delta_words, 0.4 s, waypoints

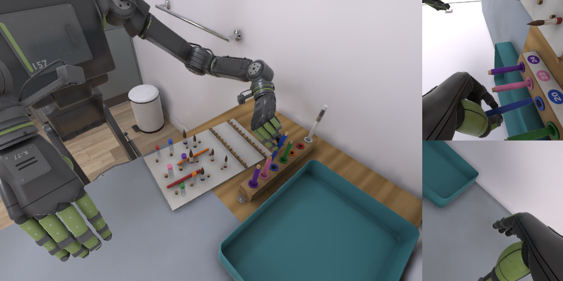R -195 325 151, 0 100 0, 70 0 -71, 96, tips 15 -12 123, 21 106 124, 4 106 125, -13 107 122, -28 104 102. L 196 431 398, 60 56 -58, 65 9 76, 1, tips 15 -35 124, 16 -59 125, 7 -45 63, -10 -42 56, -22 -41 51. Base. Camera 570, 2 73 69, 100 -2 0

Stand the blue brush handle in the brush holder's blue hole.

R right 0 tipaway 0 L right 5 down 7 near 8 cw 4 tipright 8 close 1t501489497i501510497m500500501r500500500l500500500 B500500500
